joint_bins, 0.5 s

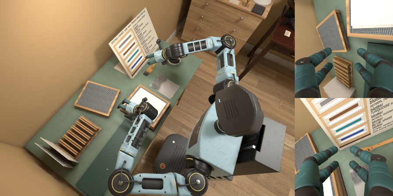R joints 110 75 -96 125 -113 74 -7, 521 -289 1042, 66 -5 -75, -38 -88 -28, 24, tips 18 -20 131, 19 20 131, -19 20 131, -19 -20 131. L joints 93 35 -90 122 52 -85 79, 502 53 981, 66 -5 -75, -73 16 -66, 52, tips 19 35 131, 19 -33 132, -19 -33 131, -19 33 131. Torso joints 639. Base. Camera 248 335 1853, 18 -42 -89, -88 -47 4

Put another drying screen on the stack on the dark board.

104 56 123 60 111 110 143 55 128 128 128 128 128 128 128 128 128 128 128 128 133 108 108 68 128 154 43 206 128 133 128 128 123 128 128 123 128 128 133 128 128 128 128 128
